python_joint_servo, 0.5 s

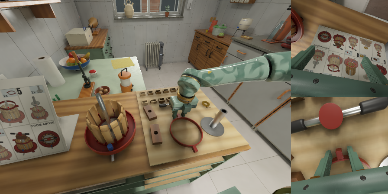R joints 119 54 -126 117 -112 79 42, 440 -270 884, 0 0 -100, -10 -100 0, 36. L joints 153 76 -109 121 158 -131 94, 382 356 1142, 17 0 -99, 0 100 0, 110. Torso joints 278. Base. Head -16 43. Camera 170 -22 1318, 70 -20 -69, -27 -96 0
right.servo_j([2.072, 0.947, -2.199, 2.040, -1.952, 1.383, 0.736])
right.gripper.move(0.036)
left.servo_j([2.666, 1.322, -1.902, 2.117, 2.765, -2.290, 1.643])
left.gripper.move(0.110)
torso.move(0.278)
base.move(0.000, 0.000, 0.000)
head.move(-0.271, 0.755)

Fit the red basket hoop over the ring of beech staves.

right.servo_j([2.072, 0.946, -2.199, 2.039, -1.952, 1.383, 0.735])
right.gripper.move(0.000)
